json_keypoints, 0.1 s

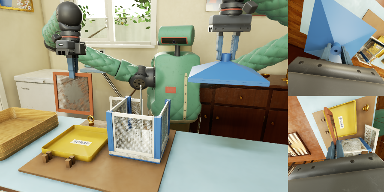R 639 -451 312, 9 -2 -100, -97 25 -9, 5. L 699 72 386, 0 0 -100, 0 -100 0, 31. Camera 1340 -159 455, -95 -4 -30, -4 100 -1
{"right": {"points": [628.5, -449.5, 431.9, 651.5, -454.5, 313.6, 627.2, -448.4, 311.3]}, "left": {"points": [699.5, 71.4, 505.8, 699.0, 46.2, 385.7, 699.0, 97.5, 385.9]}}

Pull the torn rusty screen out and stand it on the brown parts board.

{"right": {"points": [645.0, -463.5, 387.5, 674.8, -470.5, 271.0, 655.3, -465.6, 267.5]}, "left": {"points": [699.4, 71.3, 506.4, 699.0, 61.6, 386.4, 699.0, 81.6, 386.4]}}
